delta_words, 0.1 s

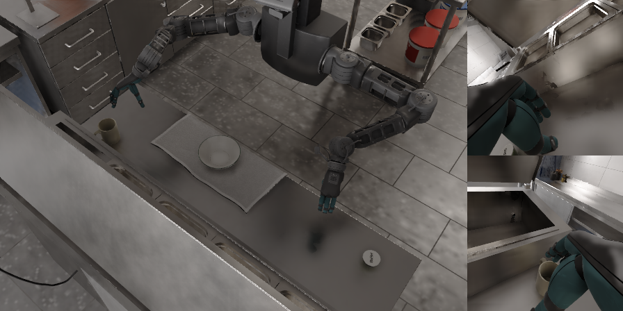R -457 1346 1305, -2 93 -38, -100 -1 2, 96, tips 15 -12 123, 21 106 124, 4 106 125, -13 107 122. L 296 1433 876, -8 97 -24, 28 25 93, 31, tips 15 -24 125, 21 -69 125, 4 -69 125, -13 -69 121. Camera 2436, -2 79 61, 100 2 0

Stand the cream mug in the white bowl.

R left 20 down 11 away 13 tipnear 2 cw 7 L right 30 up 4 near 29 tipaway 3 ccw 9 tipright 1 open 1t500500500i500500501m500500500r500501500
